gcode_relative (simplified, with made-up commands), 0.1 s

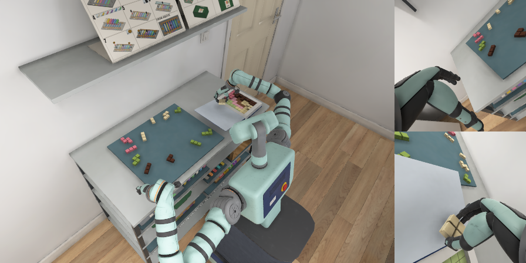R 575 -361 95, -11 -8 -99, 81 57 -14, 40, tips 13 13 104, 18 65 106, 4 65 105. L 338 419 197, 0 0 -100, -100 -10 0, 81, tips 13 10 103, 18 -89 104, 3 -90 105. Base. Camera -109 661 1134, 44 -51 -74, -73 -68 3

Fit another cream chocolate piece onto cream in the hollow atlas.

T1 G91 G1 X-5.8 Y-11.9 Z-0.2 A-0.4 B0.1 C4.2 S24.6
